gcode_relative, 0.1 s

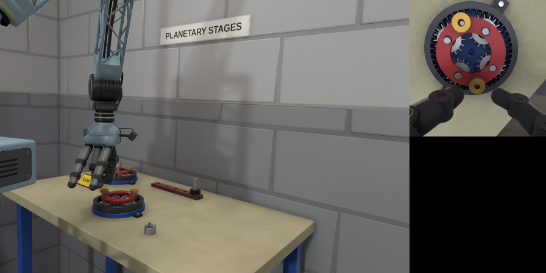R 540 8 99, 0 -1 -100, -99 -17 0, 34, tips 0 -30 176, 30 123 159, 0 28 178, -30 125 157. Base. Camera -239 -569 348, 94 31 -11, 32 -95 5

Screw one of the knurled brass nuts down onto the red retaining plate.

G91 G1 X0.0 Y-0.1 Z-0.6 A0.0 B0.0 C1.3 S34.7
